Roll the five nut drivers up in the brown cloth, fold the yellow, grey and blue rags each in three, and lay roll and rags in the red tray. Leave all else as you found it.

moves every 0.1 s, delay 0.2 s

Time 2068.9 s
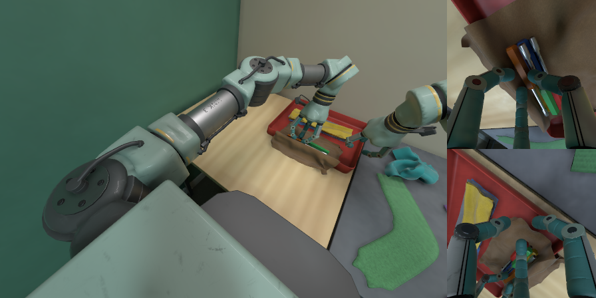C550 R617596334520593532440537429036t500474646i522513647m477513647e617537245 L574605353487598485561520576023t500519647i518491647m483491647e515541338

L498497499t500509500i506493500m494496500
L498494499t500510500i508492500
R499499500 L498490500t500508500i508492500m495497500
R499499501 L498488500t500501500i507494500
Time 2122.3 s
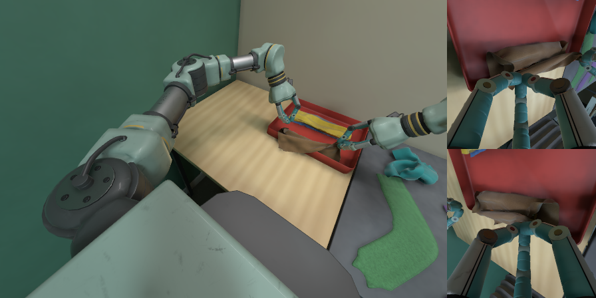C550 R601594335459583538520548415000t500494647i507500642m496508648e620551242 L562594366544583466587452494000t500508645i507497646m494495646e472548357

L494500491503501504500i514491501m484491501
L494500490503501504500m490495500
L494500490503500504500i504497500
L494500490504501504500m499500500
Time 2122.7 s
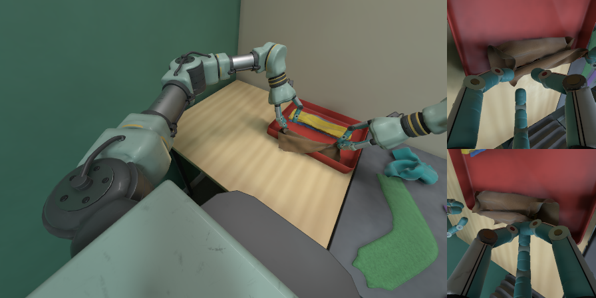C550 R601594335459583538520548415000t500494647i507500642m496508648e620551242 L560595364540586468589456492033t500525646i520489647m479486647e471546357

L494500491504501504500
L494500490503501504500m500501500
L494500490503501504500
L494501490503501504500t500499500m501501500
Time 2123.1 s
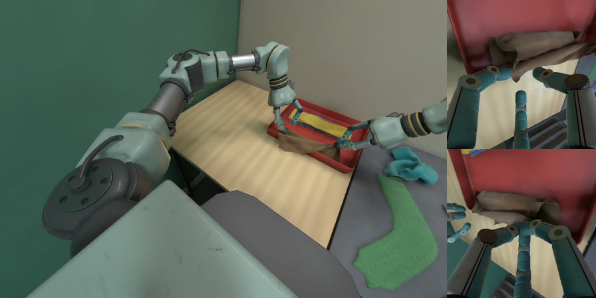C550 R601594335459583538520548415000t500494647i507500642m496508648e620551242 L558595361535589472591461489037t500527646i522487647m477486647e470545357

L494501491504501504500m501501500
L494501490504500504500
L494501491504500504500
L494502490503500505500
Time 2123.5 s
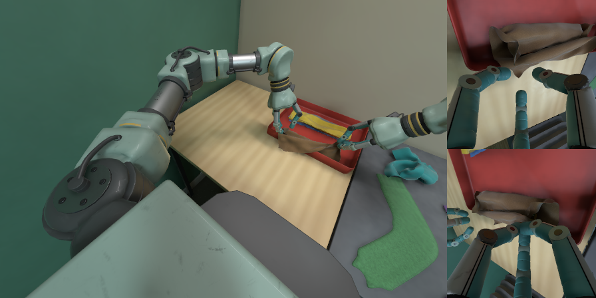C550 R601594335459583538520548415000t500494647i507500642m496508648e620551242 L556596358530592475593466487036t500526646i522487647m478487647e469543357

L495503490504501505500
L496505489505501506500
L496507489505500507500
L496509489505500507500
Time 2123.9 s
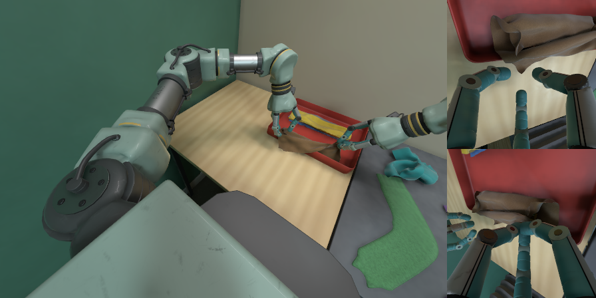C550 R601594335459583538520548415000t500494647i507500642m496508648e620551242 L554598355525595479595472485036t500526646i522487647m478487647e469541357

L497508490505500506500
L498508491505500506500
L498506492505500505500
L498505493504500505500
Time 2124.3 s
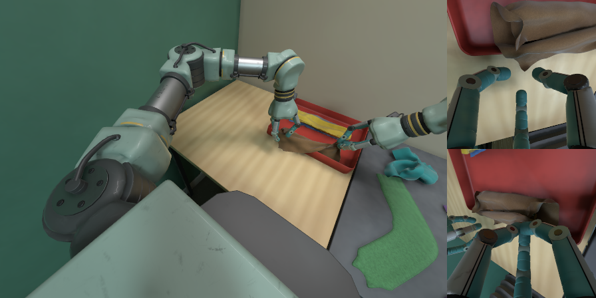C550 R601594335459583538520548415000t500494647i507500642m496508648e620551242 L553601352517597486597481483036t500526646i522487647m478487647e472540357

L498504494503500503500
L498503495502500503500
hold
hold
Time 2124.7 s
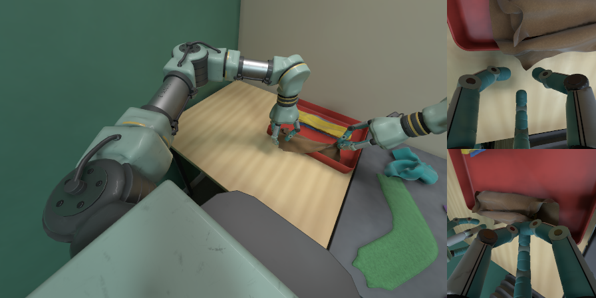C550 R601594335459583538520548415000t500494647i507500642m496508648e620551242 L552603350512599490598487483036t500526646i522487647m478487647e474539356

hold
L501500499501500500500m501501500
L502502498502500501500t500497499i495503498m506503498
L503505498504500502500t500498500i498501500m501501500
L503506498504500502500t500496499i494503498m506503498
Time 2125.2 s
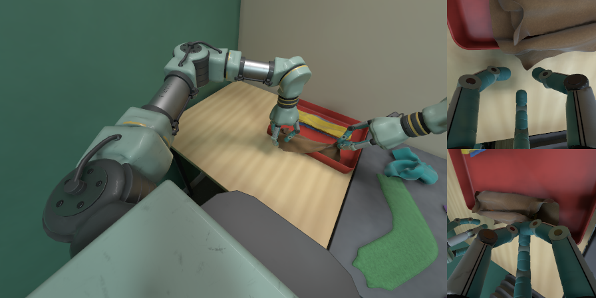C550 R601594335459583538520548415000t500494647i507500642m496508648e620551242 L552604350511599492598488483035t500526646i522487647m478487647e475539356

L504507498505500502500t500500501i501500501m498499501
L504507498504500502500
L504507498505500503500
L504507498505500502500
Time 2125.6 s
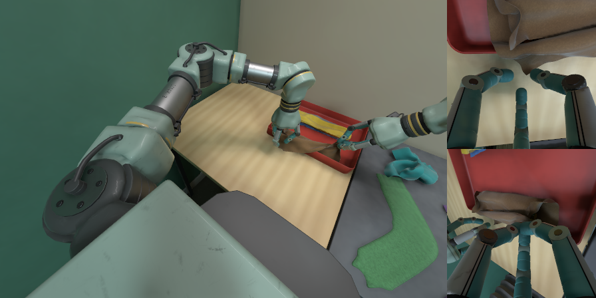C550 R601594335459583538520548415000t500494647i507500642m496508648e620551242 L553607350508600497598492482028t500523646i519489646m481489646e478539356

L504506498504500502500
L503507499504500502500
L503507499
L502507499502500501500
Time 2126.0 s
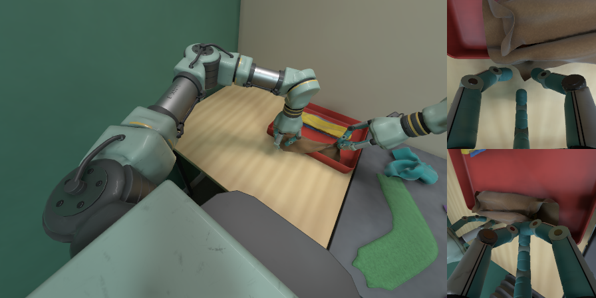C550 R601594335459583538520548415000t500494647i507500642m496508648e620551242 L555610349505600502598495482032t500524647i520489647m479488647e482539355

L501506499
L500506500
L500505500
L500504500
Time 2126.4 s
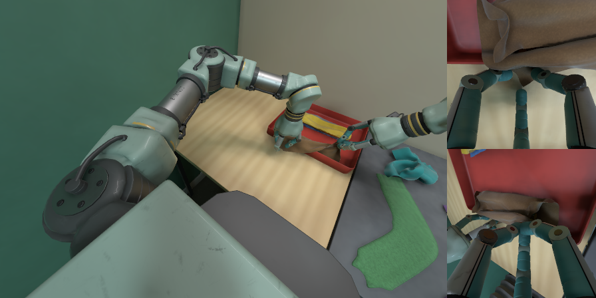C550 R601594335459583538520548415000t500494647i507500642m496508648e620551242 L556613350504600504598497482032t500524647i520489647m479488647e484540354

L500502499
hold
hold
hold
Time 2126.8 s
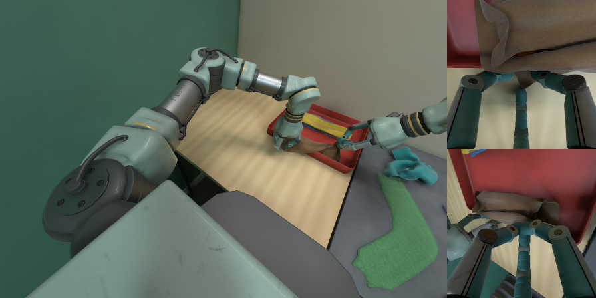C550 R601594335459583538520548415000t500494647i507500642m496508648e620551242 L556614350504600504598497482032t500524647i520489647m479488647e485541354

L500501499499500501500t500495500i496502500m504503500
L500501499498500502500
L500501500497500503500t500494500i495502500
L500500500t500494500i495502500m504503500
L500500500498500502500t500495500i496503500m504503500
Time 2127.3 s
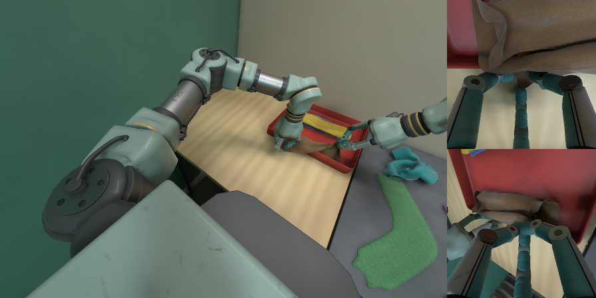C550 R601594335459583538520548415000t500494647i507500642m496508648e620551242 L556614350502600502598498482025t500520647i518490647m482489646e486541354

Lt500495500i496503500m504502500
Lt500495500i495503500m504502500
Lt500495500i495503500m504502500
L499500500t500495500i495503500m504503500
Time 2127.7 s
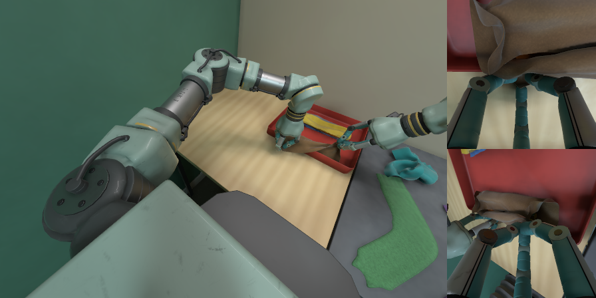C550 R601594335459583538520548415000t500494647i507500642m496508648e620551242 L557614350500600500598500482014t500513647i513493647m486492647e487541353

Lt500495500i495503500m504503500
Lt500495500i495503500m505503500
Lt500494499i494504499m506503499
Lt500497499i493504499m507504499
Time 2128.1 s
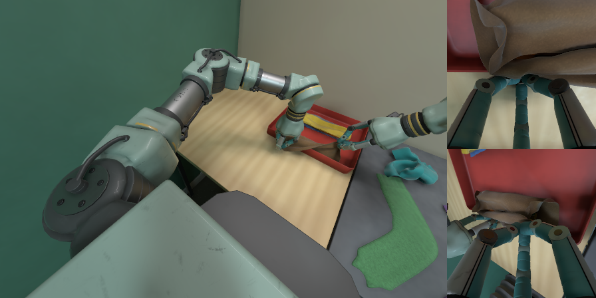C550 R601594335459583538520548415000t500494647i507500642m496508648e620551242 L557614350500600500598500482005t500509647i509495648m489494647e487541353

Lt500494497i492505496m508504496
Lt500485492i482511488m518510489
Lt500477486i473516478m526515480
Lt500474484i470518475m527517477
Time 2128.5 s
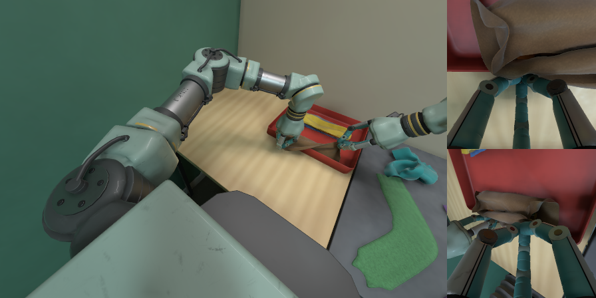C550 R601594335459583538520548415000t500494647i507500642m496508648e620551242 L557614350500600500598500482002t500509648i508495649m492495648e487541353

Lm523516480
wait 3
L497499499499500498500
L496497499498500497500
L495495499496499496500
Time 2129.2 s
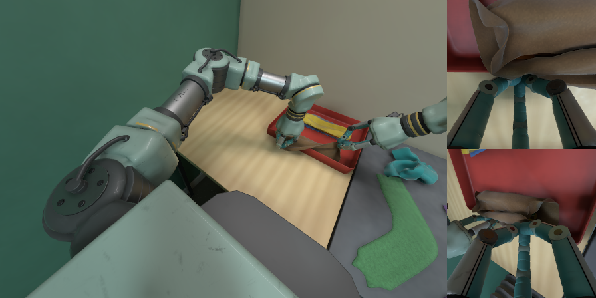C550 R601594335459583538520548415000t500494647i507500642m496508648e620551242 L557614350500600500598500482000t500507648i506494648m497495646e487541353

L495493499496499495500
L495492499495499495500
L495491499495499495500
L495491499495498495500
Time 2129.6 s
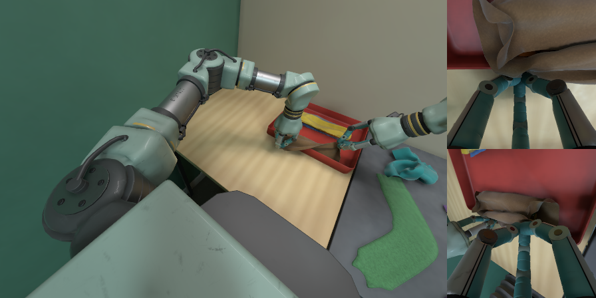C550 R601594335459583538520548415000t500494647i507500642m496508648e620551242 L556613350504600496598495483000t500507648i506494648m497495646e483542354

L495492500495497494500
L495492500495497494500
L495492500495498495500
L495492499495498495500
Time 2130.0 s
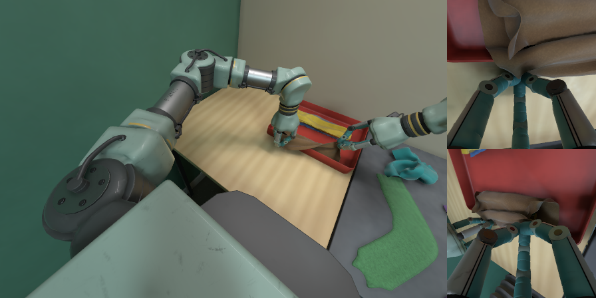C550 R601594335459583538520548415000t500494647i507500642m496508648e620551242 L554610350511599491598488485000t500507648i506495648m497495646e478543356

L495492499496498495500
L496493499496498495500
L497494499497498497500
L498496499498499498500
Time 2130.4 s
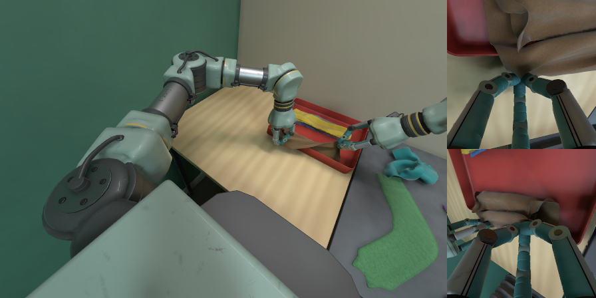C550 R601594335459583538520548415000t500494647i507500642m496508648e620551242 L553608350518597485597480489000t500507648i507495648m497495646e472544357

hold
hold
hold
hold
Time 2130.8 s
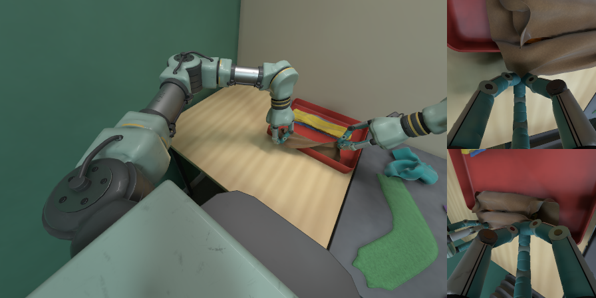C550 R601594335459583538520548415000t500494647i507500642m496508648e620551242 L553607350521596483597477491000t500507648i507495648m497495646e469545358

hold
hold
hold
hold
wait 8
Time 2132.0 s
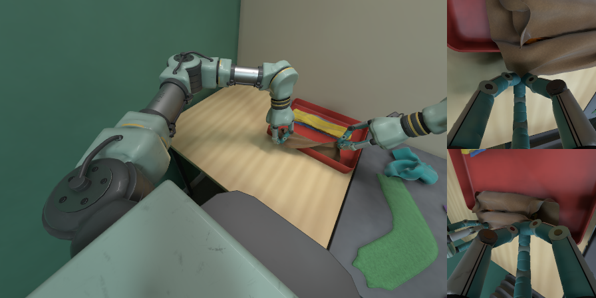C550 R601594335459583538520548415000t500494647i507500642m496508648e620551242 L553607350521596482597477491000t500507648i507495648m497495646e469545358

hold
hold
hold
hold
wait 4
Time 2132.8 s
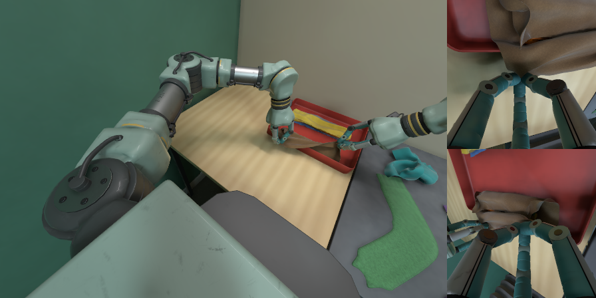C550 R601594335459583538520548415000t500494647i507500642m496508648e620551242 L553607350521596482597477491000t500507648i507495648m497495646e469545358

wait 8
L499495501496495499500
L499492502493490497500
L498489504490486496500
L498489504489485496500
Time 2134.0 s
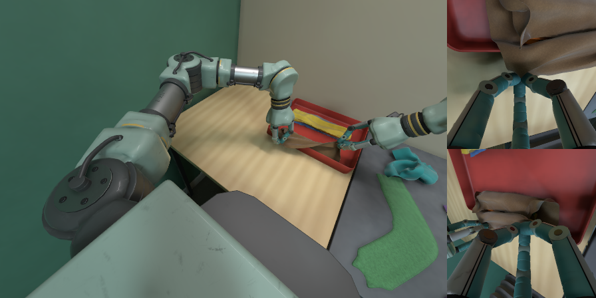C550 R601594335459583538520548415000t500494647i507500642m496508648e620551242 L553606350522596482597477492000t500507648i507495648m497495646e469545358

L498488505488483497500
L499489505488483498500i471518476
L501490505489482499500
L502491505489482501500
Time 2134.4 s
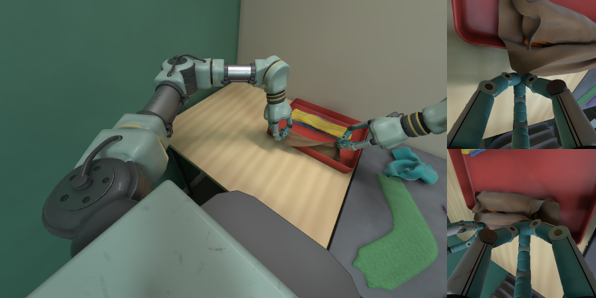C550 R601594335459583538520548415000t500494647i507500642m496508648e620551242 L552603351530592474595473514000t500507648i507495648m497495646e464548358

L503492505489482502500
L503492505489482503500
L502493506489482503500m522516480
L502493506489481503500
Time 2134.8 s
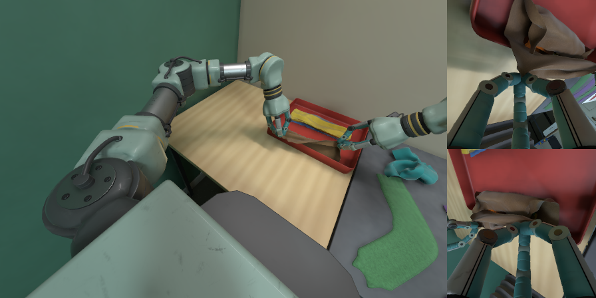C550 R601594335459583538520548415000t500494647i507500642m496508648e620551242 L553599353536588469589477538000t500507648i507495648m497495645e463549358

L502493506490481504500
L504494505490482505500
L504495505491482506500
L504496504491482506500
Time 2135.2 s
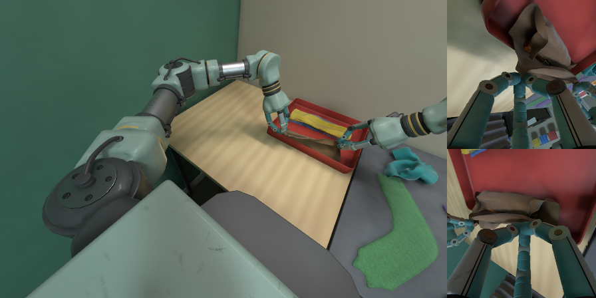C550 R601594335459583538520548415000t500494647i507500642m496508648e620551242 L554597356540585466579487561000t500507648i507495648m497495645e462550358

L504496505491482507500
L504496505490482507500
L504496505490482507500
L504496505490482506500
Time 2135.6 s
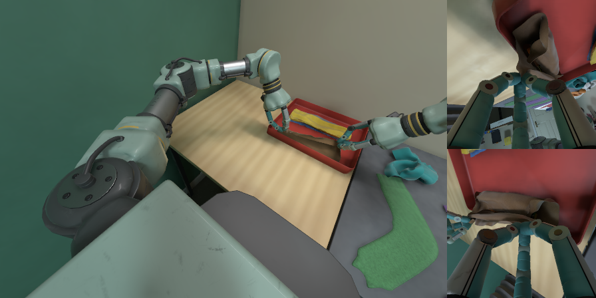C550 R601594335459583538520548415000t500494647i507500642m496508648e620551242 L556596358541584465563501577000t500507648i507496648m497495645e464550358

L504496504491482506500
L504496504491482507500
L504497505491482507500
L504498505491482507500
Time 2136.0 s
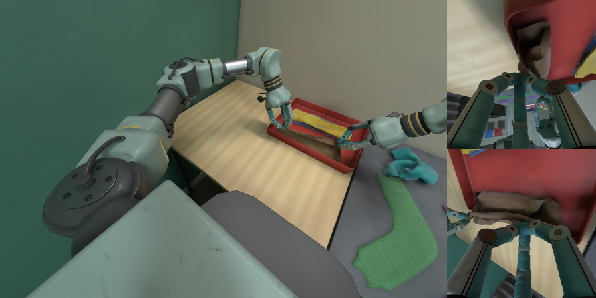C550 R601594335459583538520548415000t500494647i507500642m496508648e620551242 L558595360542583464544516588000t500507647i507496648m497495645e466550358

L504500505491481507500
L504500504491481507500
L504500505491482507500
L505499505491482507500
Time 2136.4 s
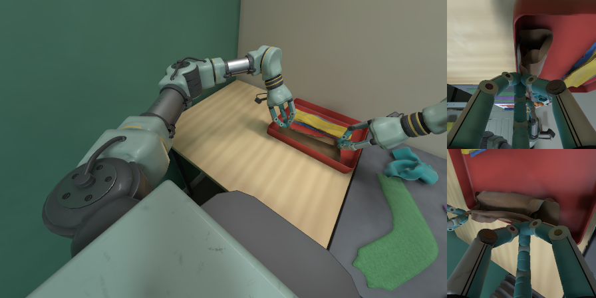C550 R601594335459583538520548415000t500494647i507500642m496508648e620551242 L559595362543583464521530593000t500507647i507496648m497495645e468550358

L505500505491482507500m522516481
L504499505492482507500
L504500504492483507500
L503499504493485506500
